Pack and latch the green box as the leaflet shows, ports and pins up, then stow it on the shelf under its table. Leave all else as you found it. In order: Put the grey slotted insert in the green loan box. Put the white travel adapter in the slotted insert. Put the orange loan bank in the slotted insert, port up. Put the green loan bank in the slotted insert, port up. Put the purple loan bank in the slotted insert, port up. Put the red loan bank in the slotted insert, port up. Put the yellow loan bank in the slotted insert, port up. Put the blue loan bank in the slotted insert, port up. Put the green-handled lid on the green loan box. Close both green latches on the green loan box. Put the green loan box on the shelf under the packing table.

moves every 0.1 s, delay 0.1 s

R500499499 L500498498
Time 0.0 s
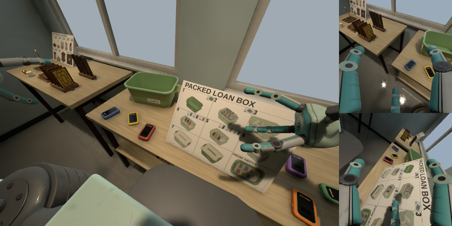C543 R554560300419538544546494589142t500418647i571541647m429541647e624599247 L385546335491554584584458536142t500582647i571459647m429459647e365564244 E527543

E490502
E465505
R501499498 E431510
L501499499 E402515
E389517
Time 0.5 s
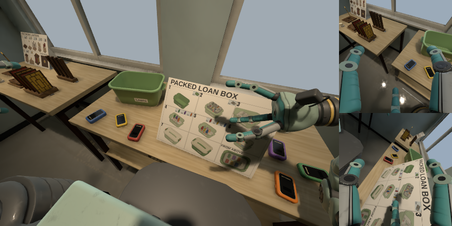C545 R542559308413538530530495595142t500418647i571541647m429541647e619598267 L368545314477554581576458549142t500582647i571459647m429459647e364563221 E517545

E397516
E424512
hold
hold
hold
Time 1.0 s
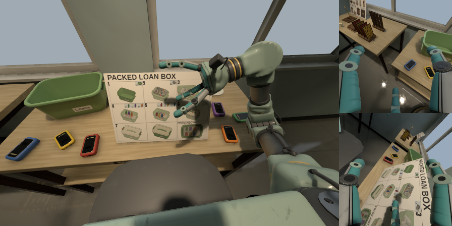C549 R504558317408538491488495599142t500418647i571541647m429541647e591596313 L344544251445554564548459577142t500582647i571459647m429459647e380562164 E492549

hold
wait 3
R501497499 L501496499
R501491499e500493500 L501491499e500492501
R501483499e500484500 L501483499e500484500
R501474499e499475501 L502473499e499475501
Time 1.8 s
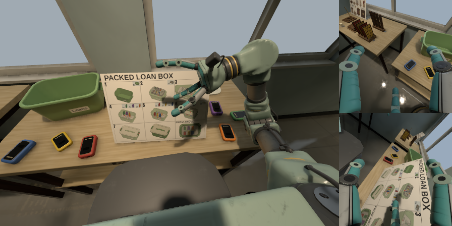C549 R503558317408538489486495599142t500418647i571541647m429541647e590597315 L344543249444554563547458578142t500582647i571459647m429459647e380562163 E491549

R501466499e499469503 L502466499e498468502
R501466499e499469502 L502466499e498468501
R501467499e500469501 L501467499e499469501
R501469499e500471500 L501468499e499470501
R501470499e500471500 L501469499e500471501
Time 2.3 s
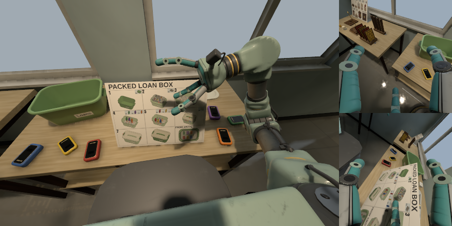C549 R503556317408538489486495599142t500418647i571541647m429541647e590596316 L344542249444554563547459578142t500582647i571459647m429459647e380562163 E491549

R502470499e500472500 L501469499e500471500
R502471499e500472499 L501470499e500472500
R501474499e501475497 L501473499e501474499
R501480499e501480496 L502480499e501480499
L502488499
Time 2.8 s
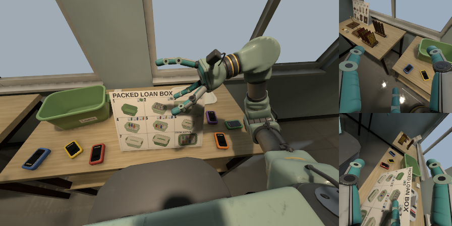C549 R503557317408538489486495599142t500418647i571541647m429541647e590596315 L344542249444554563547458578142t500582647i571459647m429459647e380562163 E491549

hold
hold
hold
R525492500497505486500t500502500i498499500m502499500 L516500518496506500500
R549487500494511471500t500511500i491495500m509495500 L530502536492512500500
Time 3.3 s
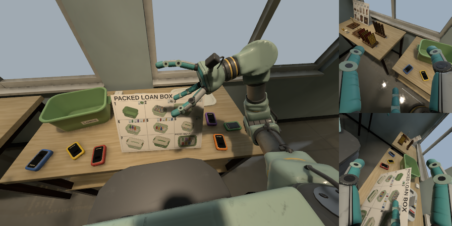C549 R503558317408538489486495599142t500418647i571541647m429541647e590597314 L344544249444554563548459578142t500582647i571459647m429459647e380562163 E491549

R569481501492517459500t500512500i490494500m510494500 L543504552489518500500
R574481500492519457500t500510499i491495499m509495499e551397497 L548505558487520500500e466471548
R557484499494516467500t500507499i491495499m509495499e534423494 L549506560488521500500e465474558
Rt500505500i490494500m510494500 L549506561488522500500e464477568
Rt500505500i489494500m511494500 L549506561489522500500e465484574
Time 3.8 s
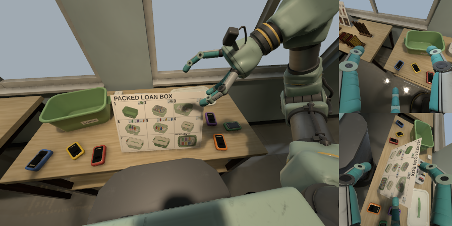C549 R526554318435576500506505600114t500434646i556532646m444532646e607566316 L360546269459563566565470570142t500582647i571459647m429459647e370553176 E491549

R505498499t500506500i489494500m511494500 L549506562490523499500
Rt500508500i490494500m510494500 L549506562491523499500
Rt500508500i490494500m510494500 L550506561492523499500
Rt500509500i490494500m510494500 L550506560492524500500
Rt500509500i490494500m510494500 L550506560493524500500
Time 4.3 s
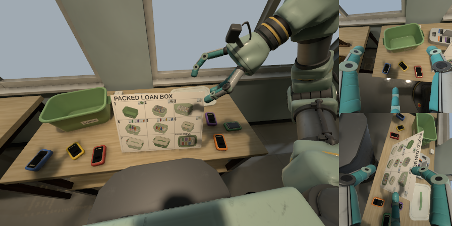C549 R528553318438579501509506599083t500445646i540523647m460523647e609561315 L379549294480573566583477551142t500582647i571459647m429459647e358548206 E491549

Rt500509500i490494500m510494500 L550506561494524500500
Rt500512500i491495500m509495500 L549506560495523499500
Rt500512500i496497500m504497500 L546506556496516495500
Rt500512500i497498500m503498500 L540504548497509491500
Rt500502500i496498499m504498499 L528502533498503491500
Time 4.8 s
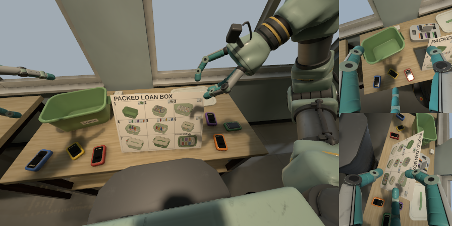C549 R529553318438579501509506599053t500462647i528516647m472516647e609561314 L398553317500578562594478527142t500582647i571459647m429459647e358551241 E491549

Rt500511497i482490494m518490494 L516501517
Rt500503500i499500500m501500500
Rt500511497i490494496m510494496
Rt500499502i508505503m492505503
Rt500498501i507504502m493504502
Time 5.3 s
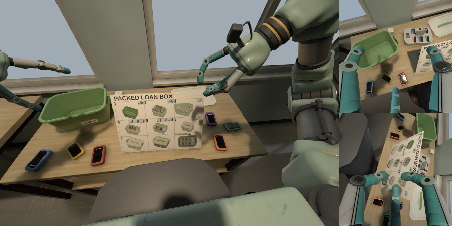C549 R529553318438579501509506599033t500471645i519511644m481511644e609561314 L403553323506579561593472526142t500582647i571459647m429459647e361552251 E491549

hold
hold
L501497499
R501498498 L501497498
hold
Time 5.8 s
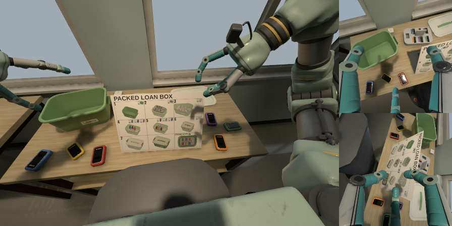C549 R528553318438579501509506599045t500469646i526515646m474515646e609561314 L403553323506579561593472526142t500582647i571459647m429459647e361552251 E491549

hold
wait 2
L501498499e500493497
Le498486490
Le497481485
Le497481484
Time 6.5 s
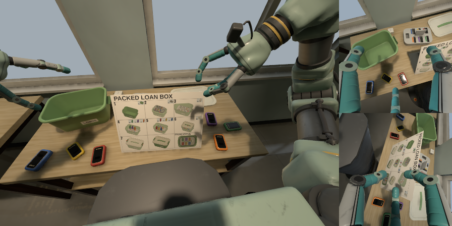C549 R529553318438579501509506599045t500469646i526515646m474515646e609561314 L404553323506579561593473526142t500582647i571459647m429459647e360550250 E491549

Le498481485
Le498484486
Le499483487
Le500484489
Le500483488
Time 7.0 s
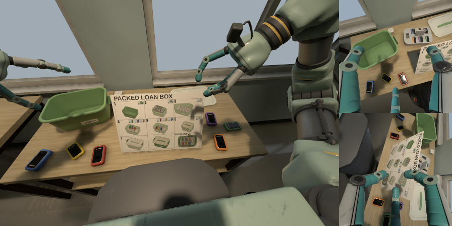C549 R529553318438579501509506599045t500469646i526515646m474515646e609561314 L404553323506579561593473526142t500582647i571459647m429459647e359543244 E491549

Le501483489
Le501483489
Le501484489
Le502483490
Le502483489
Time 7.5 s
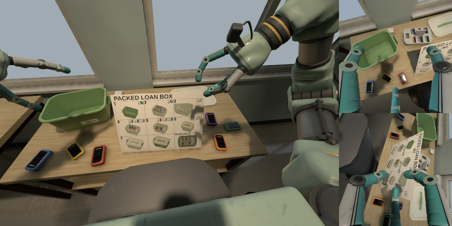C549 R529553318438579501509506599045t500469646i526515646m474515646e609561314 L404553323506579561593472526142t500582647i571459647m429459647e359537239 E491549

Le503482490
Le504482492
Le504482491
Le505481492
Le505480490
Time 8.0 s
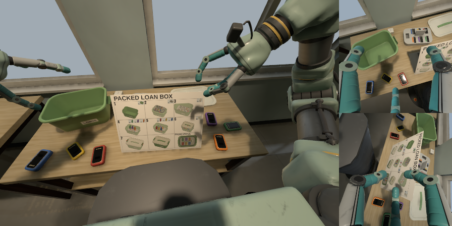C549 R529553318438579501509506599045t500469646i526515646m474515646e609561314 L404553323506579561593472526142t500582647i571459647m429459647e360530234 E491549

Le506478490
Le507477490
Le509475490
Le510474490
Le509477491
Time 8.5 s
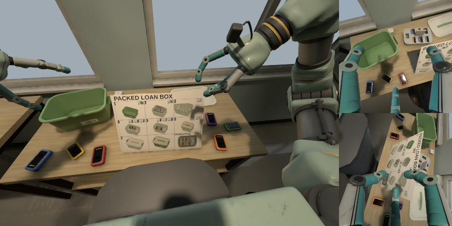C549 R529553318438579501509506599045t500469646i526515646m474515646e609561314 L404553323507579561593472526142t500582647i571459647m429459647e363522230 E491549

hold
hold
hold
hold
hold
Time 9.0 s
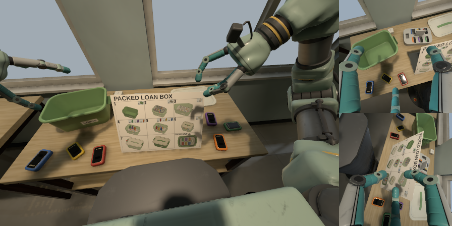C549 R529553318438579501509506599045t500469646i526515646m474515646e609561314 L403553323507579561592472526142t500582647i571459647m429459647e365517227 E491549

hold
Re510491493
Re517482487
Re523475482
R501499499500500500500e524473480 Le501499503
Re526470477
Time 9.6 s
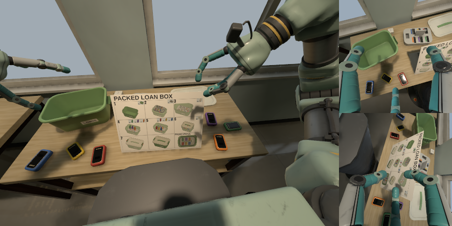C549 R529553318438579501509506599045t500469646i526515646m474515646e612558312 L403553323507579561593472526142t500582647i571459647m429459647e365517227 E491549

R501499499e527466474
Re521470477
Re517472479
Re514474481
Re512473481
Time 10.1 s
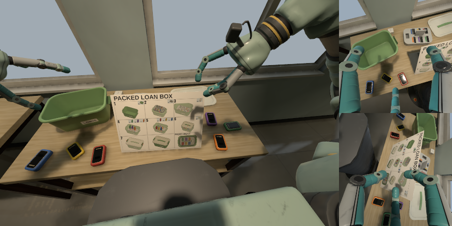C549 R528553318439579501509506599045t500469646i526515646m474515646e621546304 L403553323506579561593472526142t500582647i571459647m429459647e365517227 E491549

Re510474482
Re509474482
Re506475484
Re506476484
Re504475484
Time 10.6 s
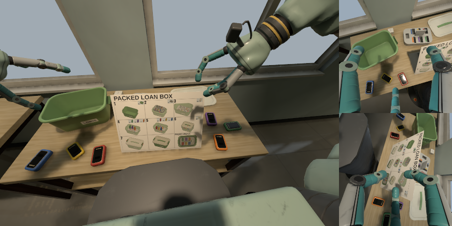C549 R528553318438579501509506599045t500469646i526515646m474515646e625536296 L403553324506579561593472526142t500582647i571459647m429459647e365517227 E491549

Re503476485
Re502476485
hold
hold
hold
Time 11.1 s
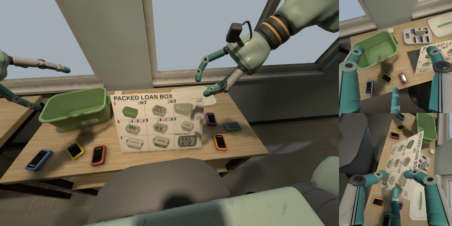C549 R529553318438579501509506599045t500469646i526515646m474515646e627527290 L403553324506579561593472526142t500582647i571459647m429459647e365517227 E491549

hold
hold
hold
B501503500
B503511499
B505521499
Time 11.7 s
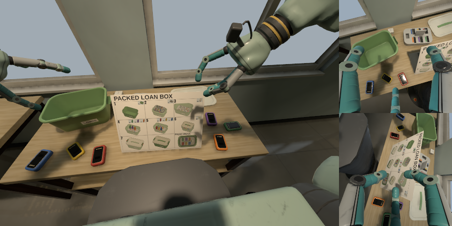C549 R528553318438579501509506599045t500469646i526515646m474515646e626526290 L403552324506579561593472526142t500582647i571459647m429459647e364517227 E491549

B508531498
B510540498
B512548497
B514555497
B515560497
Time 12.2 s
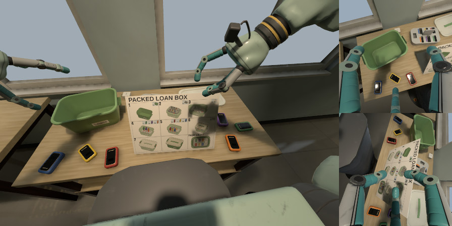C549 R528553318438579501509506599045t500469646i526515646m474515646e628526290 L403553324506579561592472526142t500582647i571459647m429459647e367517227 E491549

B516563496
B516565496
B516565496
B516564497
B515561497
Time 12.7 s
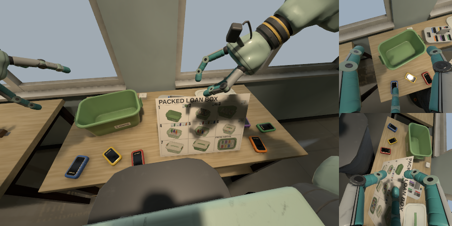C549 R529553318438579501509506599045t500469646i526515646m474515646e630526290 L404553324506579561593472526142t500582647i571459647m429459647e368517227 E491549

B514556497
B513550497
B511542497
B508533498
B506524499
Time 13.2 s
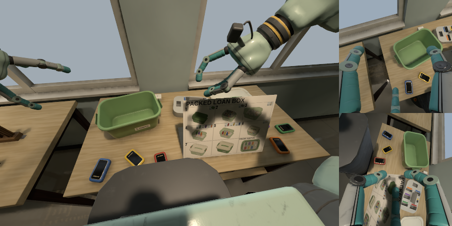C549 R529553318439579501509506599045t500469646i526515646m474515646e628526290 L404553324507579561592472526142t500582647i571459647m429459647e366516227 E491549

B504514499
hold
hold
hold
hold
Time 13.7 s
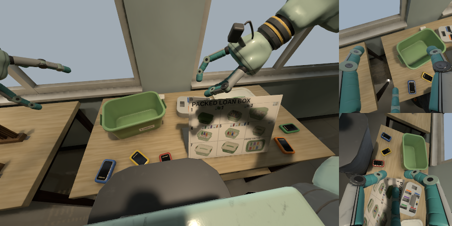C549 R529553318438579501509506599045t500469646i526515646m474515646e627527289 L404552323506579561593472526142t500582647i571459647m429459647e365516227 E491549

hold
hold
hold
hold
hold
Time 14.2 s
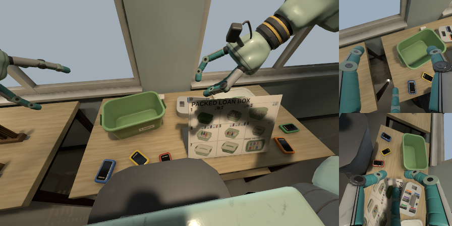C549 R529553318438579501509506599045t500469646i526515646m474515646e627526290 L403553324507579561592472526142t500582647i571459647m429459647e365517227 E491549

R506513517500500495500
R510528536500499490500
R513540552500499485500
R514545558500499483500
R515546560501499483500e472496530
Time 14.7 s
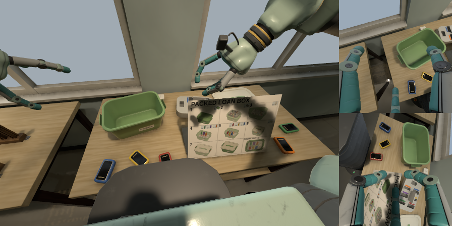C549 R531561329447584500509505599045t500469646i526515646m474515646e624527294 L403553324506579561593472526142t500582647i571459647m429459647e365517227 E491549

R516547559501499483500
R516547559501500482500
R516547559501500482500
R516547559501499482500
R516547560501499482500
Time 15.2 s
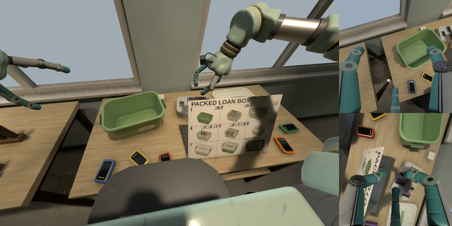C549 R537578350465594500509503600045t500469646i526515646m474515646e612526306 L403553323506579561593472526142t500582647i571459647m429459647e365517227 E491549

R516547560501499482500
R515547559501499483500
R515547557501499483500
R514547553501499484500
R511548542501500487500
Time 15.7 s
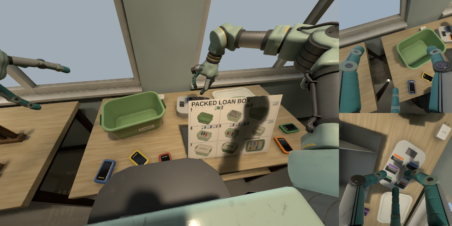C549 R544597373488599499507502600045t500469646i526515646m474515646e595530319 L404553323506579561593472526142t500582647i571459647m429459647e365517227 E491549

R508547528501500491500
R504535515
R503520506
hold
hold
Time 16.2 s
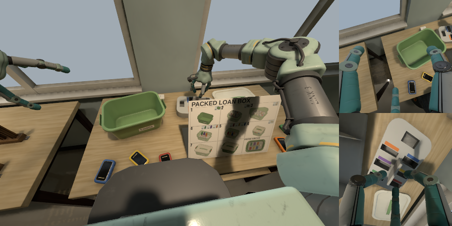C549 R547614385500600500507500600045t500469646i526515646m474515646e583538326 L404553323507579561593472526142t500582647i571459647m429459647e365517226 E491549

hold
R500499499
hold
hold
hold
R500498498
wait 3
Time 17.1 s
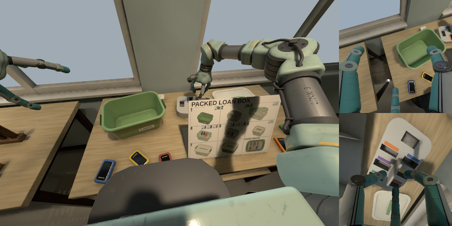C549 R547614385500600500507500600045t500469646i526515646m474515646e583539326 L404553323507579561593472526142t500582647i571459647m429459647e365517226 E491549

R501508500t500503500i497498500m503498500
R500517500t500504500i496498500m504498500
R500524500t500504500i496498500m504498500
R500525500t500504500i496498500m504498500
R501524500t500504500i496498500m504498500
R501523499t500504500i496498500m504498500
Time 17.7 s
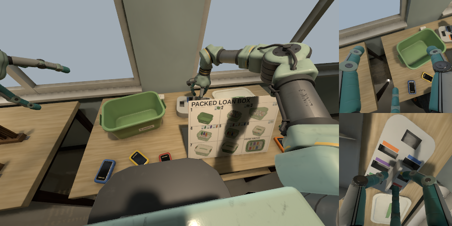C549 R546620385500600500507500600035t500474646i522513646m478513646e582543327 L404553323507579561593472526142t500582647i571459647m429459647e365517226 E491549

R501516498t500504500i496497500m504497500
Rt500504500i496497500m504497500
Rt500504500i496497500m504497500
Rt500504500i496498500m504498500
Rt500504500i496498500m504498500
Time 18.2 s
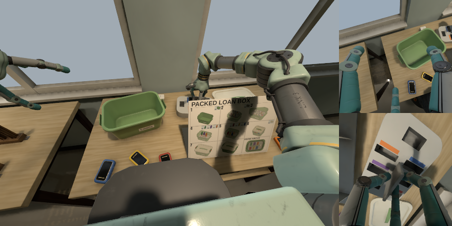C549 R546627385500600500507500600022t500480646i516509647m484509647e582546327 L404553323507579561593472526142t500582647i571459647m429459647e365517226 E491549

R501499499t500504500i496498500m504498500
Rt500504500i496497500m504497500
Rt500504501i495497500m505497500
Rt500499500i495497500m500499500
Ri495496499m499500499
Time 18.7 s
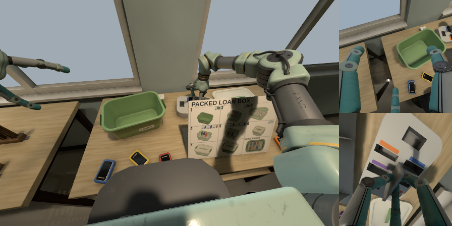C549 R546627385500600500507500600012t500485647i512507647m488507647e582546327 L404553323507579561593472526142t500582647i571459647m429459647e365517226 E491549

Ri494496499
Rt500506498i494495496m507496497
Rt500516493i483489487m519489489
Rt500524487i474484477m527484480
Rt500526484i473483475m527484477
